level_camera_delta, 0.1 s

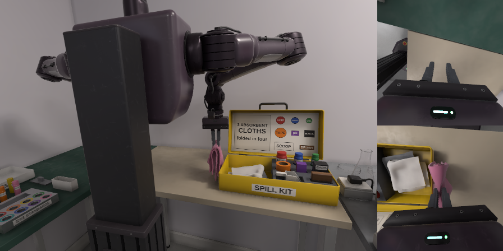R 107 283 859, 0 100 0, -98 0 22, 9. L -338 317 986, -1 100 0, 21 0 98, 30. Base. Camera 450, -1 22 98, 100 5 0

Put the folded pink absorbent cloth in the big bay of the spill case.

R525507490500506500496 L500501500500500500500 B500500500
